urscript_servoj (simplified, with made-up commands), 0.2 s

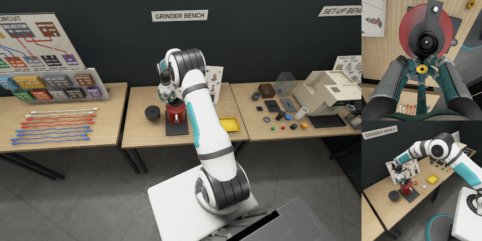R joints 5 55 75 0 50 -122, 706 -60 223, 0 0 -100, -45 89 0, 19, tips 0 -17 147, 18 -5 146, 10 15 146, -11 14 146, -17 -6 147. Torso joints 831. Base. Camera 10 156 1007, 52 -24 -82, -41 -91 0
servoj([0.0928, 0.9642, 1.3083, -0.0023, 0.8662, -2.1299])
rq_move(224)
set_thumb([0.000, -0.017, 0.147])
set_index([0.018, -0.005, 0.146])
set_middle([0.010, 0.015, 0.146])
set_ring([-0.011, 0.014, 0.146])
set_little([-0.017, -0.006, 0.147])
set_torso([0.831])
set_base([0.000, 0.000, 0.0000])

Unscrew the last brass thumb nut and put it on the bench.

servoj([0.0925, 0.9582, 1.3139, -0.0028, 0.8676, -2.1031])
rq_move(223)
set_thumb([0.000, -0.018, 0.147])
set_index([0.019, -0.005, 0.146])
set_middle([0.010, 0.016, 0.146])
set_ring([-0.011, 0.015, 0.146])
set_little([-0.018, -0.006, 0.147])
set_base([0.000, 0.000, 0.0001])
